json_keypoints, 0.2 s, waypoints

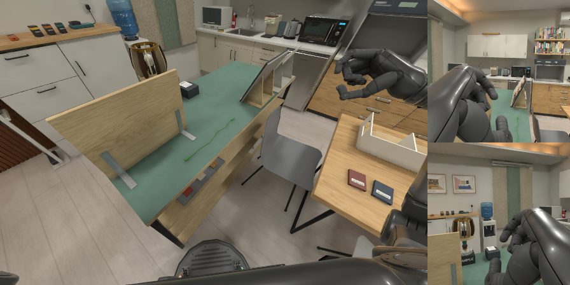R 396 -335 448, 38 79 -48, 79 -1 61, 15, tips 17 26 107, 17 68 108, 6 44 74, -10 40 66, -22 39 60. L 239 394 451, 23 -84 -49, -78 14 -61, 15, tips 17 -26 106, 17 -68 108, 6 -43 74, -10 -40 66, -22 -39 59. Base. Head -6 47. Camera 81 -11 604, 67 -7 -74, -10 -100 0
{"right": {"points": [350.2, -429.3, 506.0, 382.0, -334.6, 437.2, 409.8, -334.8, 458.8], "thumb": [17.3, 25.8, 106.6], "index": [17.0, 68.5, 107.7], "middle": [6.5, 43.6, 73.8], "ring": [-10.0, 40.4, 65.7], "little": [-21.5, 38.7, 59.7]}, "left": {"points": [211.2, 494.9, 509.3, 225.6, 396.4, 440.1, 252.7, 391.5, 461.3], "thumb": [16.9, -25.8, 106.3], "index": [17.1, -68.1, 107.9], "middle": [6.5, -43.1, 73.6], "ring": [-10.0, -40.0, 66.2], "little": [-21.6, -39.4, 59.4]}, "base": [0.0, 0.0, 0.000], "head": [-0.098, 0.820]}

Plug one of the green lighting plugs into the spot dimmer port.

{"right": {"points": [343.7, -427.3, 508.4, 375.8, -332.7, 439.5, 403.7, -332.9, 461.3], "thumb": [17.4, 25.7, 106.6], "index": [17.3, 69.1, 107.4], "middle": [6.5, 43.8, 73.4], "ring": [-10.0, 40.4, 65.8], "little": [-21.3, 38.7, 59.8]}, "left": {"points": [205.1, 496.9, 509.6, 219.4, 398.3, 440.4, 246.8, 393.4, 462.0], "thumb": [16.9, -25.1, 106.9], "index": [16.9, -68.0, 107.8], "middle": [6.5, -43.1, 73.7], "ring": [-10.0, -39.9, 66.2], "little": [-21.1, -39.5, 58.5]}, "base": [9.8, -1.0, 0.017]}
